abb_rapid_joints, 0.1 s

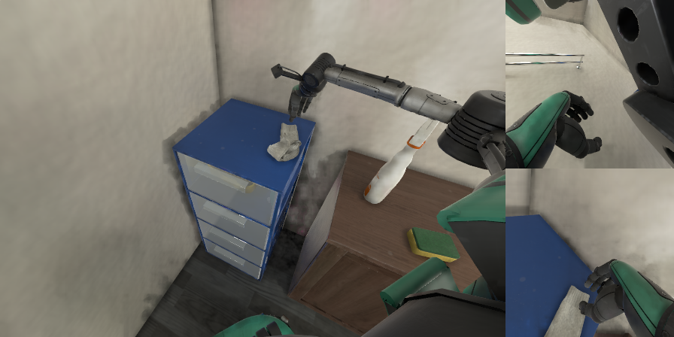R joints 84 64 -82 80 57 -60 59, 621 -440 280, 6 6 -100, 85 -53 1, 26, tips 15 26 124, 21 67 126, 4 67 125, -13 68 122, -28 69 109. L joints -55 13 -5 100 4 70 -1, 198 193 121, 93 -18 -31, -31 5 -95, 42, tips 15 -18 124, 21 -75 125, 4 -76 125, -12 -76 122, -27 -78 109. Torso joints 267. Base. Head -25 41. Camera 119 -36 656, 61 -32 -72, -42 -91 4
T_ROB_R: MoveAbsJ [84.2,64.1,-82.3,80.2,56.9,-59.6,58.6], vmax, fine, tool0;
T_ROB_R: g_MoveTo 26.1;
T_ROB_R: Set_thumb [15.1,26.1,124.5];
T_ROB_R: Set_index [20.9,67.3,125.6];
T_ROB_R: Set_middle [4.3,66.9,125.2];
T_ROB_R: Set_ring [-12.6,67.8,121.9];
T_ROB_R: Set_little [-28.0,69.4,109.3];
T_ROB_L: MoveAbsJ [-54.6,13.0,-5.3,100.5,4.1,69.5,-0.6], vmax, fine, tool0;
T_ROB_L: g_MoveTo 42.2;
T_ROB_L: Set_thumb [14.6,-18.1,124.4];
T_ROB_L: Set_index [21.0,-75.1,125.2];
T_ROB_L: Set_middle [4.1,-75.6,124.9];
T_ROB_L: Set_ring [-12.4,-76.1,121.7];
T_ROB_L: Set_little [-27.3,-78.0,109.1];
Set_torso [267.0];
Set_base [0.0,0.0,0.0];
Set_head [-25.2,41.2];

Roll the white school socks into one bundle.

T_ROB_R: MoveAbsJ [82.5,63.8,-82.5,79.7,57.0,-57.7,58.1], vmax, fine, tool0;
T_ROB_R: g_MoveTo 26.3;
T_ROB_R: Set_thumb [15.2,25.9,124.5];
T_ROB_R: Set_index [20.9,67.7,125.6];
T_ROB_R: Set_middle [4.4,66.5,125.9];
T_ROB_R: Set_ring [-12.6,67.9,121.9];
T_ROB_R: Set_little [-27.9,69.0,109.3];
T_ROB_L: Set_thumb [14.6,-17.9,124.4];
T_ROB_L: Set_index [21.0,-74.9,125.2];
T_ROB_L: Set_middle [4.1,-75.8,124.9];
T_ROB_L: Set_ring [-12.5,-76.0,121.7];
T_ROB_L: Set_little [-27.0,-77.9,109.4];
